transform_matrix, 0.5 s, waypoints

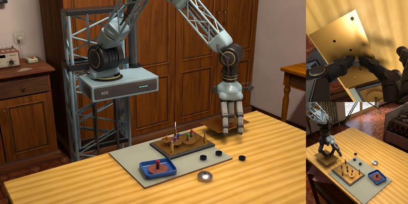R 632 308 64, -6 3 -100, 92 -39 -6, 10, tips 0 -19 174, 30 95 176, 0 14 176, -30 97 176. Camera 1799 -636 699, -83 43 -35, 46 89 -1
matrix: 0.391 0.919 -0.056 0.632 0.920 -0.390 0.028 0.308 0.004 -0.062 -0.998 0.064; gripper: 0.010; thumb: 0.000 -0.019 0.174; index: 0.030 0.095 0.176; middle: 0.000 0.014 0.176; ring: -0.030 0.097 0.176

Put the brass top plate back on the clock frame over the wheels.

matrix: 0.399 0.915 -0.053 0.643 0.917 -0.398 0.028 0.250 0.005 -0.060 -0.998 0.130; gripper: 0.000; thumb: 0.000 0.003 0.163; index: 0.030 0.096 0.176; middle: 0.000 -0.021 0.156
